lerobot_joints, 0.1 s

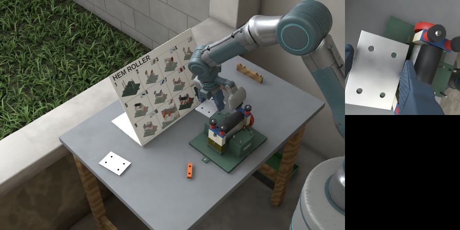R joints -14 35 100 -20 55 -74, 560 58 157, -7 -31 -95, -98 -17 12, 66. Torso joints 193. Base. Camera -177 817 1189, 56 -42 -72, -62 -78 -3
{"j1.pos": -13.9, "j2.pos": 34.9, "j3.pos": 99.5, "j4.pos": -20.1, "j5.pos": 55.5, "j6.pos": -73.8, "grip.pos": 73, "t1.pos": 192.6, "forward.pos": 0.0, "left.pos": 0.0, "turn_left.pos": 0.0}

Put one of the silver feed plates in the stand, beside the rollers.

{"j1.pos": -12.9, "j2.pos": 34.9, "j3.pos": 100.6, "j4.pos": -20.2, "j5.pos": 55.7, "j6.pos": -71.3, "grip.pos": 62, "t1.pos": 192.6, "forward.pos": -0.1, "left.pos": -0.1, "turn_left.pos": 0.0}
